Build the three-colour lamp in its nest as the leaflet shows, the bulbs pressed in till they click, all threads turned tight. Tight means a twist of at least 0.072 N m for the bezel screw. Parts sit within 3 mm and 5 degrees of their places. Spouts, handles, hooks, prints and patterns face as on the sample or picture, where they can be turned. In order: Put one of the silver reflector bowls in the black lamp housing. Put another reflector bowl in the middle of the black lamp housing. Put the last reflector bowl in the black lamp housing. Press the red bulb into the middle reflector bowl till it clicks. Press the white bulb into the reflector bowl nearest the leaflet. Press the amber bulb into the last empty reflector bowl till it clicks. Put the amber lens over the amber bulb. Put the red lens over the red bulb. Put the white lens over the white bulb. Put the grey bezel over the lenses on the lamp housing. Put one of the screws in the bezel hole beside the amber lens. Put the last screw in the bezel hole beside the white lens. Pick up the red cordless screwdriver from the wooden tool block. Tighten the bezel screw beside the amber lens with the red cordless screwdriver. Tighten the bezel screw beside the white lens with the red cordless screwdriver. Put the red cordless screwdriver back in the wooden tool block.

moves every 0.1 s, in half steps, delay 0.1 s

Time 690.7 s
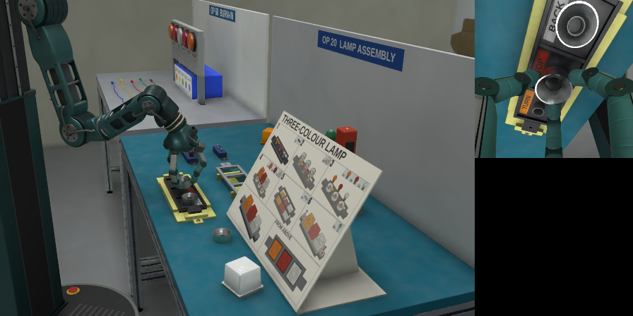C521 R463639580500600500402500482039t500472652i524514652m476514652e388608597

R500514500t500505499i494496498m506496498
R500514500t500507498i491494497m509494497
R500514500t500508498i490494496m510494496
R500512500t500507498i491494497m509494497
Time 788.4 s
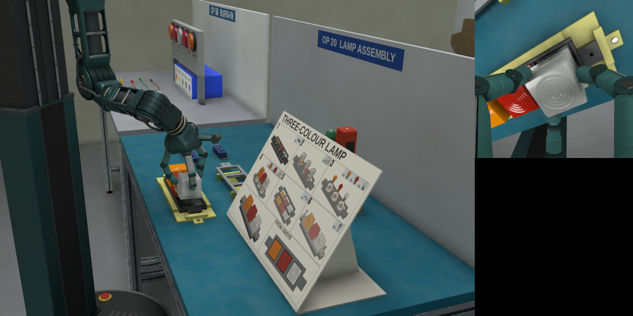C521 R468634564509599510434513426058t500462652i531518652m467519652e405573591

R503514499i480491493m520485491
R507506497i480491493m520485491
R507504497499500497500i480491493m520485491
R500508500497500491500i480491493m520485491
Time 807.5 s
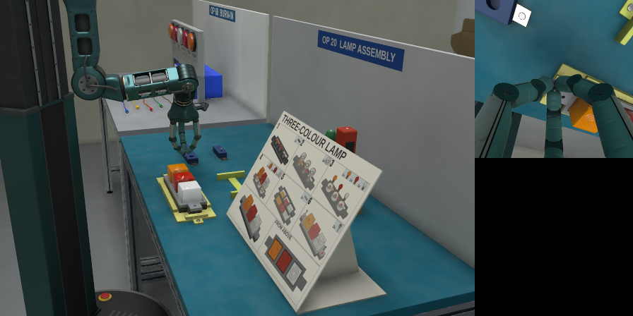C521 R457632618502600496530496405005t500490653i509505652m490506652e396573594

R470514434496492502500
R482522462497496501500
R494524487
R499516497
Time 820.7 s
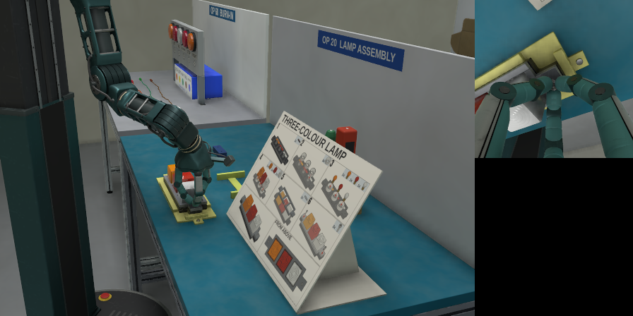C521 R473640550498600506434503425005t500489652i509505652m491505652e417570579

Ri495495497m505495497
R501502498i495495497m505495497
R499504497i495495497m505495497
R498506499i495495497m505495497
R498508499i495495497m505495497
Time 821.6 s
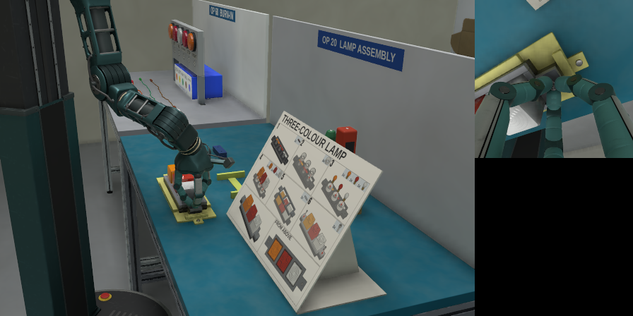C521 R473642550498600506434503425004t500489652i509505652m491505652e417570579

Ri496496498m505495497
Ri496496498m505495497
Rt500503499i497497498m504496498
Rt500501499i499499499m501499499
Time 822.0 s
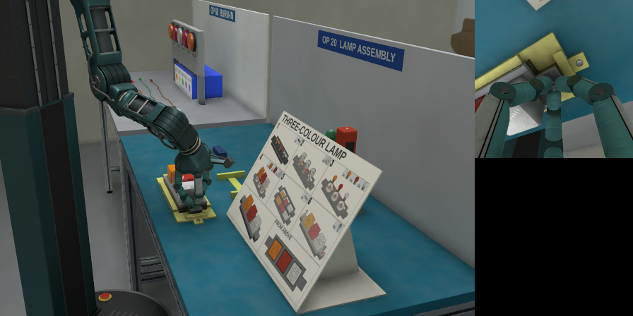C521 R473642550498600506434503425005t500489652i509505652m491505652e417570579

Rt500499500i501500500m499500500
Rt500499500i501501500
Rt500498500i502501500m498501500
Ri502501500
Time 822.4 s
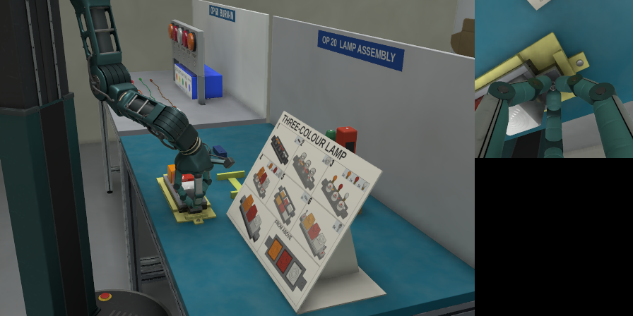C521 R473642550498600506434503425007t500487652i510506652m490506652e417570579

Rm498501500
Ri502501501
Ri502501501m498501500
hold
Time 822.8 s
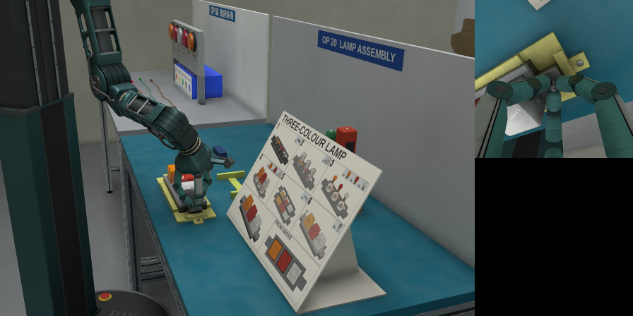C521 R473642550498600506434503425009t500486652i510506651m489506652e417570579

Rt500501500i503502501
hold
Rm501500500
hold
R500498500t500497500i505503502m498501500
R500488500t500491500i512507501m492505500
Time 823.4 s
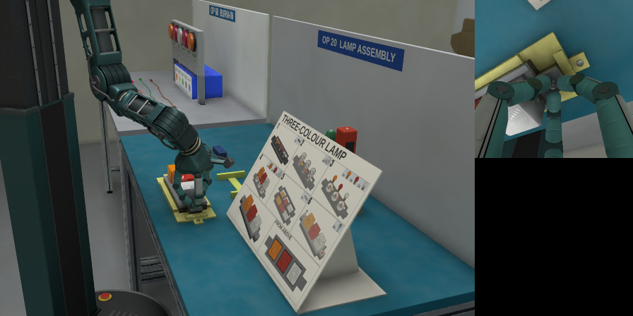C521 R473642550498600506434503425011t500487652i512507652m488507652e417570579

R500476500t500485501i516509501m487508501
R500458500t500482501i515509500m484509501
R500442500t500481500i515508500m483510500
R504428505494500494500t500486500i511506500m487508500
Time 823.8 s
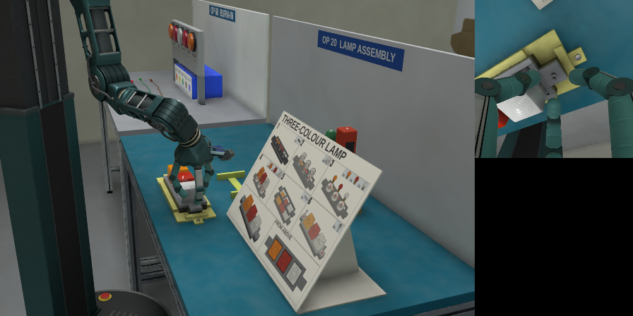C521 R473633550498600506434503425048t500467653i529517653m473516653e416570580

R509420511487500487500
R519408525480500477500
R530400537475502466500
R541400549475502459500t500499500
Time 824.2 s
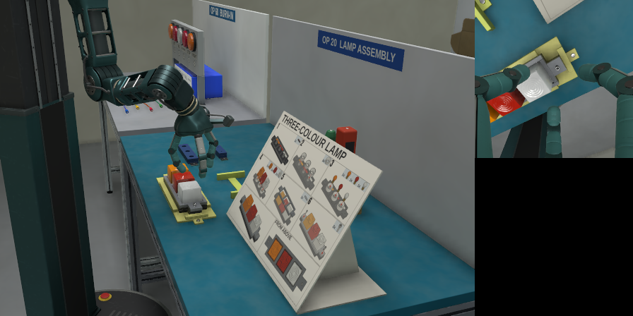C521 R478613554515598491434504425065t500459653i536521653m465520653e409572588

R554406556479500459500
R566414556487500465500
R576420556496500473500
R585426550505498489500
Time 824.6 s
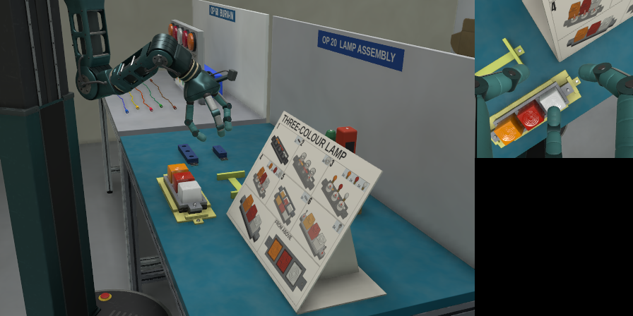C521 R492594566539590481436512424066t500459653i536521653m465520653e406573592

R595432542511496502500
R606440532515498517500
R613450523517500528500
R611460514515500534500
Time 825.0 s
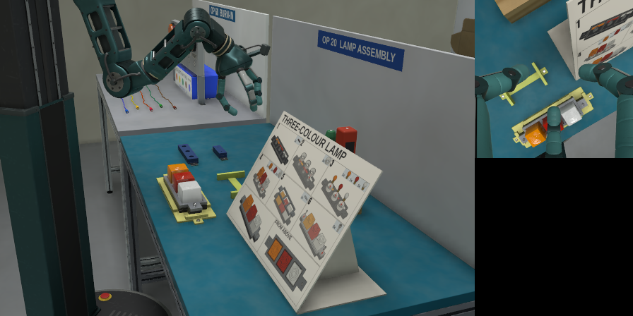C521 R514581574529595491435512425066t500459653i536521653m465520653e434566583

R603474504514498536500
R590488498510498531500
R577504496508500524500
R555526496506500516500
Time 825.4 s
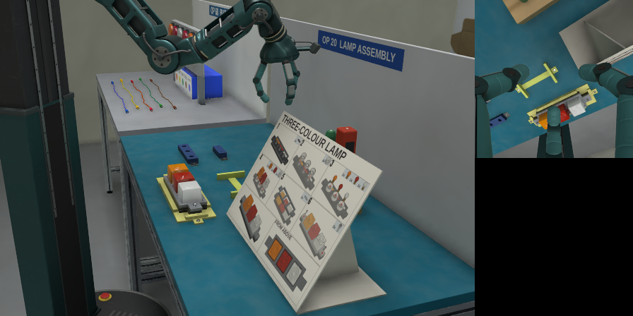C521 R533578575505600499434502425066t500459653i536521653m465520653e460547578

R536542497503500509500
R516542498
R504530498498500499500
R498518499
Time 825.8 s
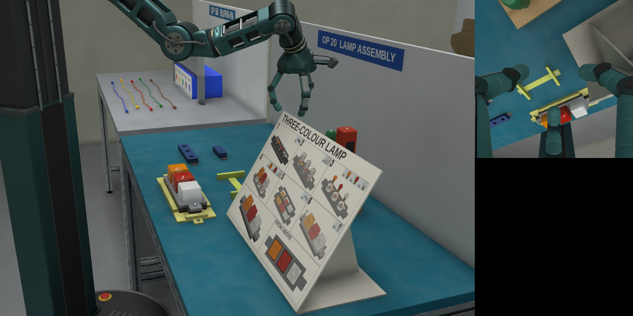C521 R538586574500600500434500425066t500459653i536521653m465520653e464543578

R498506499
hold
hold
B501500500
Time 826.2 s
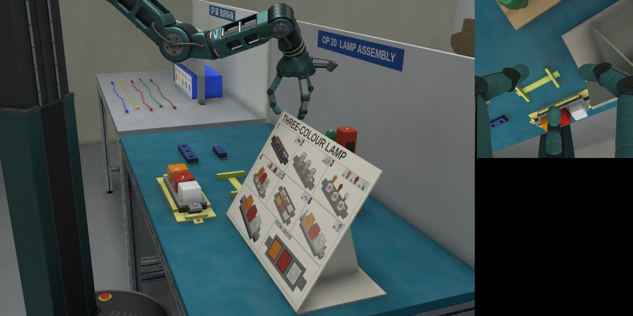C521 R538587574500600500434500425066t500459653i536521653m465520653e464544578

B509500500
B523500500
B538500500
B549500500
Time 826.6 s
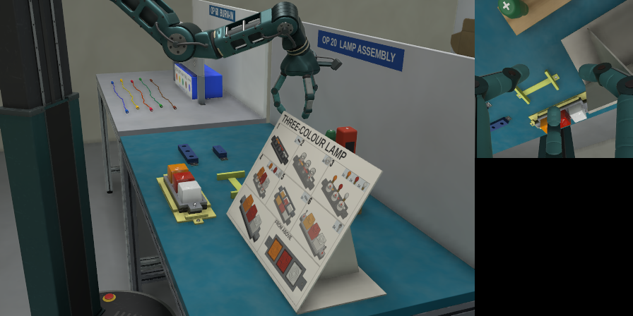C521 R548586571501600500434500425066t500459653i536521653m465520653e472544575

B554500499
B553500499
B545500500
B532500500
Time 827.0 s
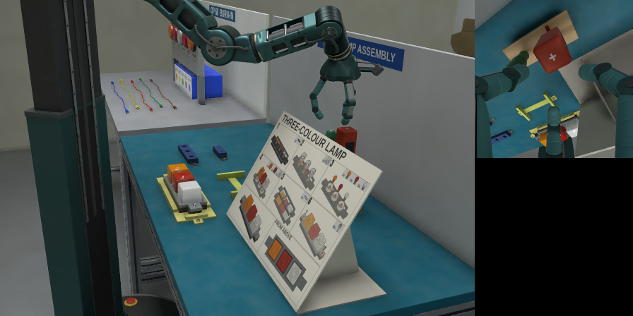C521 R569588565500600500434500425066t500459653i536521653m465520653e494544569

B516500500
hold
hold
hold
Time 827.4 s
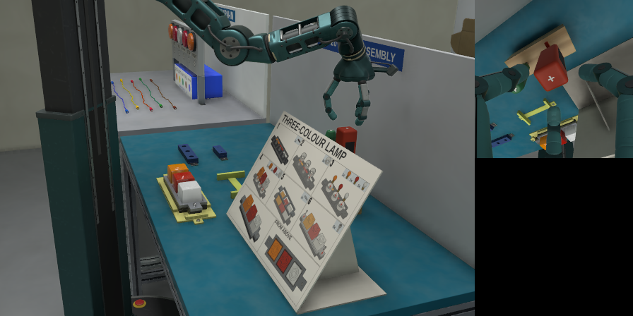C521 R572587564500600500434500425066t500459653i536521653m465520653e498544568

hold
hold
hold
hold
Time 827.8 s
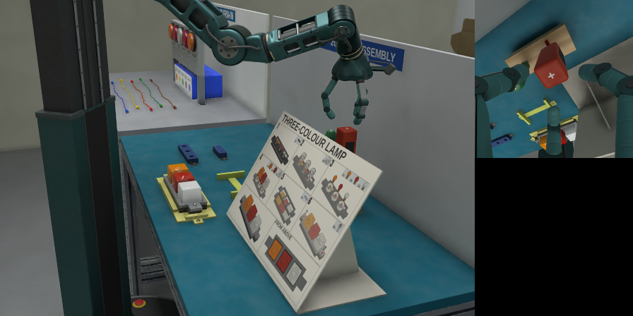C521 R572587564500600500434500425066t500459653i536521653m465520653e498544568

hold
R495520504
R497548505
R498572503
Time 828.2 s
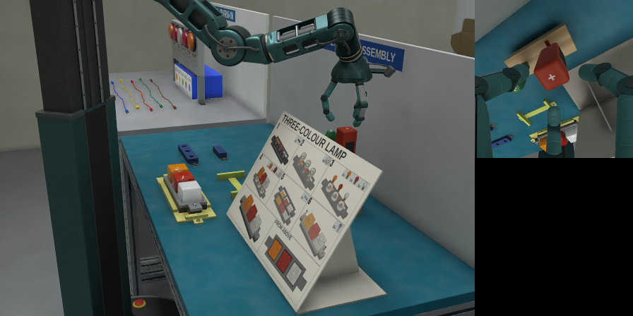C521 R571591565500600500434500425066t500459653i536521653m465520653e497545569

R500584500
R500588500
R499582502
R499566502
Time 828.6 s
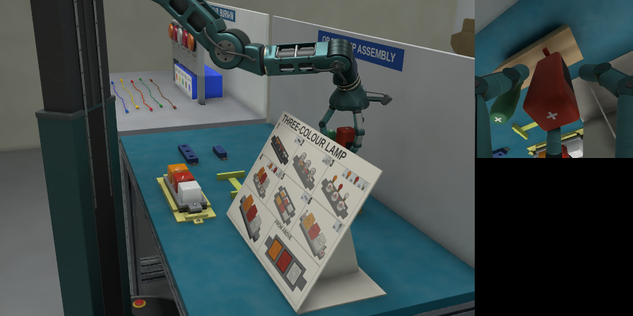C521 R571610565500600500434500425066t500459653i536521653m465520653e496546569

R500546500
R501530498
R500518500
R500508500
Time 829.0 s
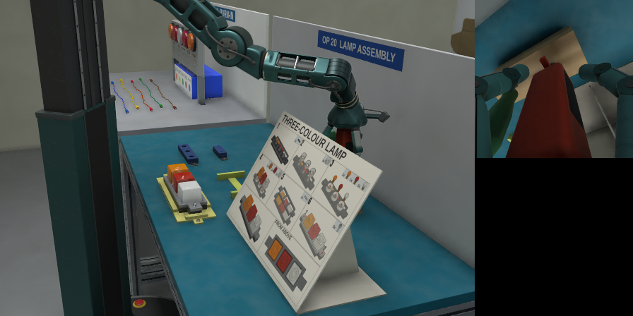C521 R571618565500600500434500425066t500459653i536521653m465520653e497545568

hold
hold
Rt500503500i497498500m503499500
Rt500509500i492496500m507496500
Rt500512500i489494500m510494500
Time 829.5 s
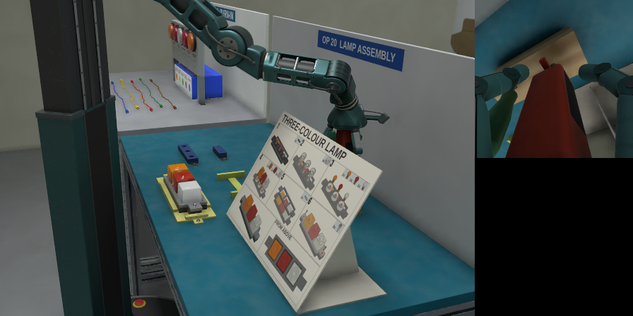C521 R571618565500600500434500425063t500460653i535520653m465520653e497545568

Rt500513500i489494500m511494500
Rt500504499i495497499m505497499
Rt500514494i483490492m519489492
Rt500526487i470483481m533481480
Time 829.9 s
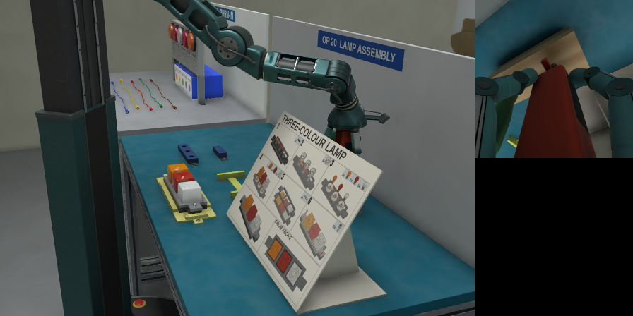C521 R571618565500600500434500425045t500469653i526515653m472516653e497545568

Rt500532483i465480475m538478473
R500496500t500532483i466480476m539477473
R500482500
R500464500
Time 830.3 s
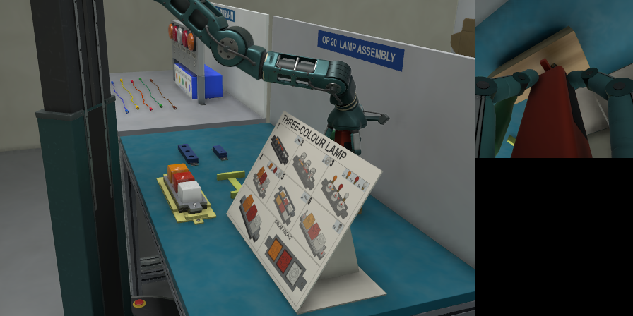C521 R571618565500600500434500425040t500471652i522513650m474515652e497545569

R500442500
R500424500
R500418500
R496420502
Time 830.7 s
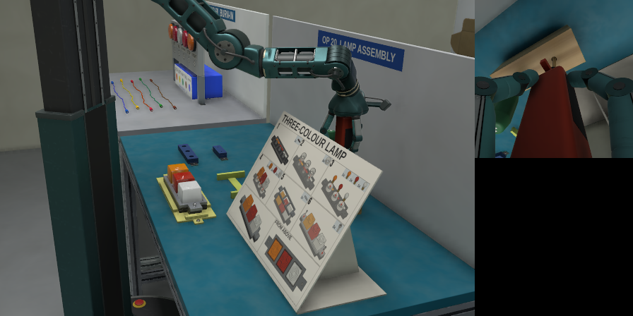C521 R571605565500600500434500425040t500471651i522513650m474515652e495547569

R486426514
R470438530
R449456550i467481478m538477473
R436472563500502500500
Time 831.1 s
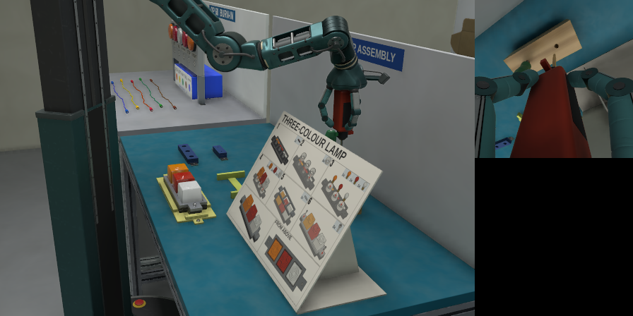C521 R567590569501600500434500425040t500471651i522513650m474515652e491551572

R427488566
R423498564502502501500m538476473
R418506558m538476473
R416510550m538476473
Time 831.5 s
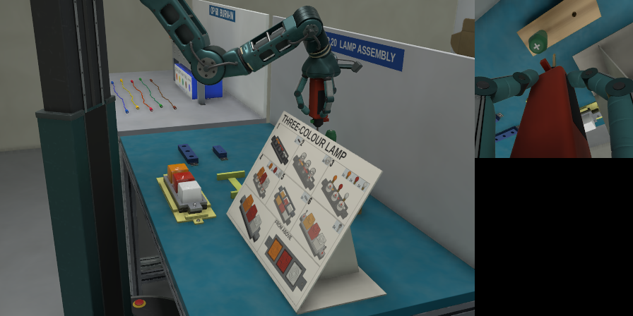C521 R551589584501600500432500426040t500471651i522513650m474515652e478562579

R413514540500502500500m538476473
R407516534m538476473
R406518526i467482479m538476473
R406520519m538476473
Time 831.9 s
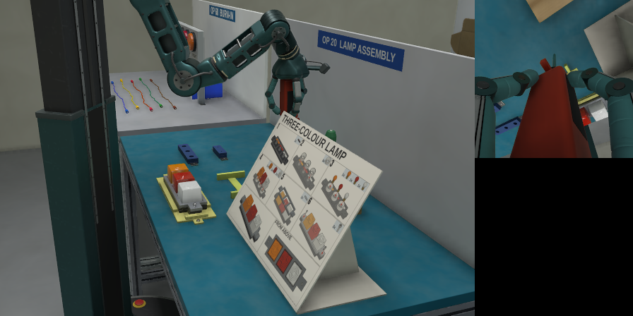C521 R531592592501600500432501427040t500471651i522513650m474515652e459569583

R406522512501502503500m538476473
R406522507m538476473
R414520503500502500500m538476472
R427518502m538476472
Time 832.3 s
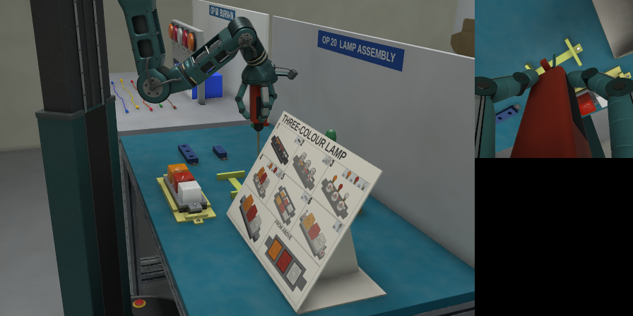C521 R510597595500600500431500428040t500471651i522513650m474515652e438573585

R458510501m538475472
Rm538475472
R503498499i468482479m538475472
Ri468482479m538475472
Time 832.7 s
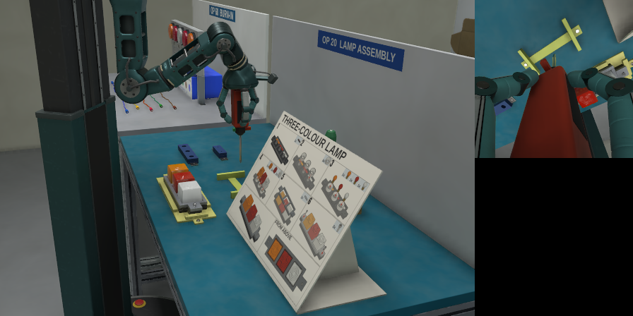C521 R503599595501600500431501428040t500471651i522513650m474515652e432573585

Rm538475472
Rm538475472
R497498501m538475472
R497498501m537475472
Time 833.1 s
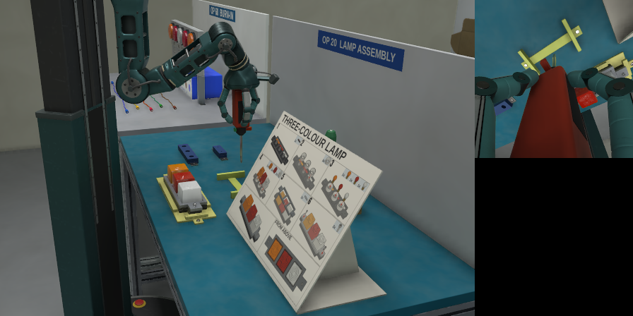C521 R503599595500600500431500428040t500471651i522513650m474515652e432573585

Rm537475472
Ri468482480m537475472
Ri468482480m537475472
R498498499i468482480m537475472
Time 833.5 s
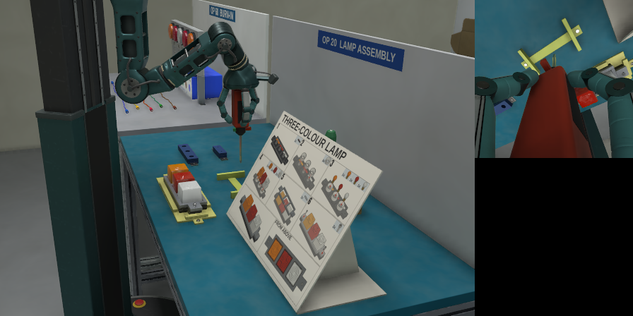C521 R503599595500600500431500428040t500471651i522513650m474515652e432573585

Ri468482480m537474472 B497500500
Ri468482480m538474472 B487500500
Ri468482480m538474472 B473500500
Ri468482480m538474472 B460500500
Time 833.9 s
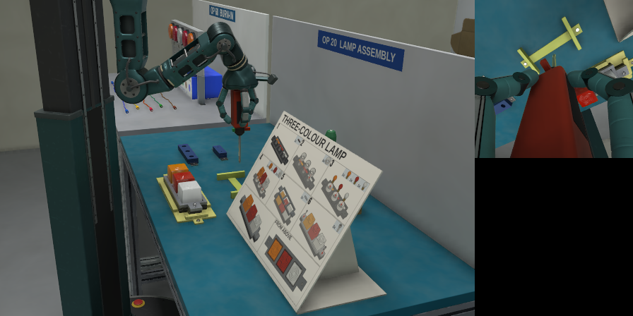C521 R500600595500600500431500428040t500471651i522513651m474515652e427573587

Ri468483480m538474471 B449500500
Ri468483480m538474471 B442500500
Rt499532483m538474472 B440500500
Ri468483481m538474471 B441500500
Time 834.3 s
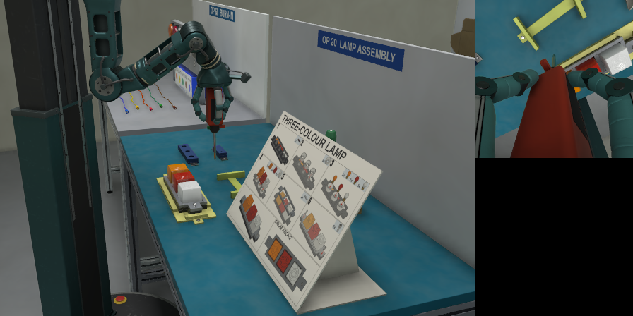C521 R474599603501600500431500428040t500471651i523513651m474515652e403573593

Ri469483481m538474471 B445500500
Ri469483481m538474471 B452500500
Ri469483481m538474471 B463500500
Ri469483481m538474471 B477500500
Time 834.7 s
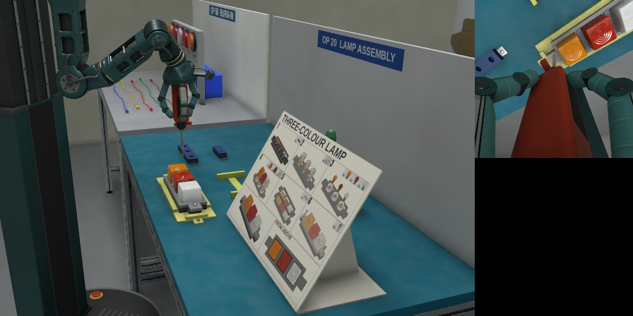C521 R455599608501600500431500428040t500471651i523513651m474515652e383573599

Ri469483481m538474471 B491500500
Ri469483481m538474471
Ri469483481m538474470
Ri469483481m538474470
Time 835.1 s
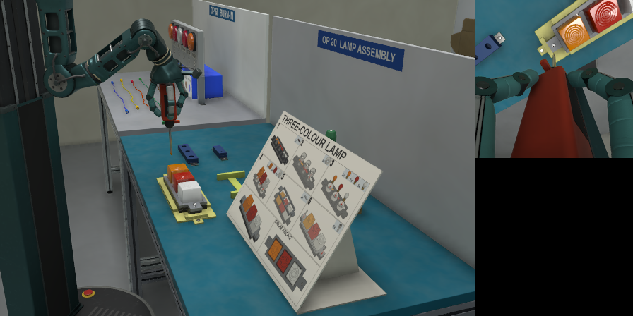C521 R452599609501600500431500428040t500471651i523513651m474515652e381573599

Ri469483481m538473470
Ri469483481m538473470
Rt499532482i469483481m538473470
Rt499532482i469483481m538473470
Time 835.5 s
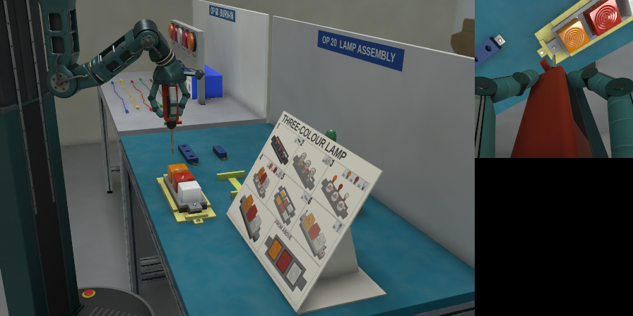C521 R451599609501600500431500428040t500471651i523513651m474515651e381573599

Rt499532482i469483482m538473470
Rt499532483i470483482m538473470
Rt499532483i470483482m538473470
R497508501t499532483i470483482m538473470
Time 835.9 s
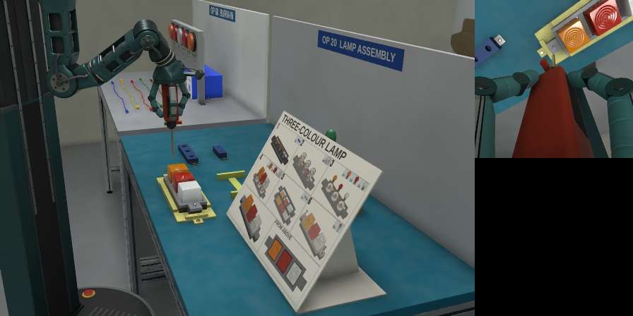C521 R452599609500600500431500428040t500471651i523513651m474515651e381573599

R498518499t499532483i470483482m538473470
R501520498t499532483i470484482m538473470
R503518499t499532483i470484482m538473470
R500512500i470484482m538473469
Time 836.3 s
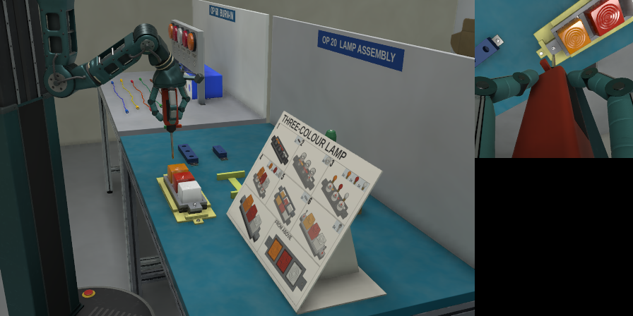C521 R452603609500600500431500428040t500471651i523513651m474515651e379573600

Ri470484482m538473469
Rm538473470
Rt499532482i470484482m537473470
R502500501t499532482i470484482m537473470
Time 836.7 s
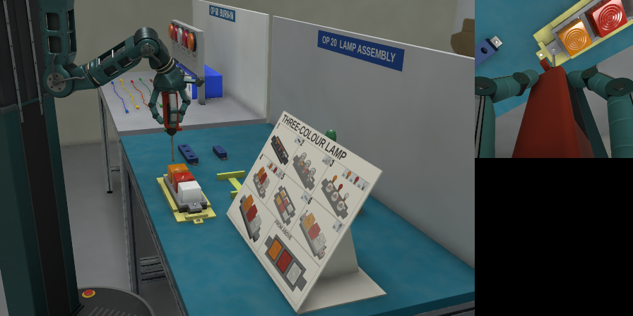C521 R452604609500600500431500428040t500471651i523513651m474515651e379572600

R506514502499500502500i470484483m538473470
R509530501498500503500t499532483i470484483m538473470
R504530501t499532483i470484483m538473470
R500522500t499532483i470484483m537473470
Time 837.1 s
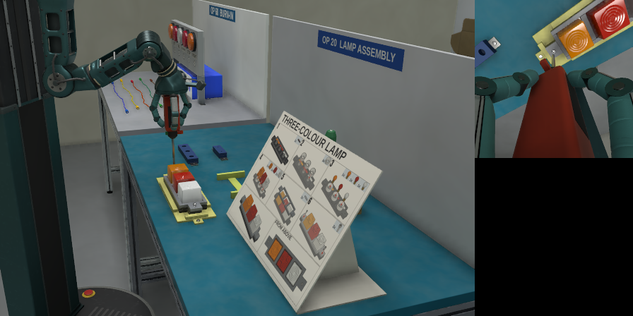C521 R453609609499600499431499428040t500471651i523513651m474515651e379572599

R500516500t499532483i470484483m537473470
R500516500t499532483i470484483m538473470
R500514500t499532483i470484483m537473471
R498516499t499531483i471484483m536473472
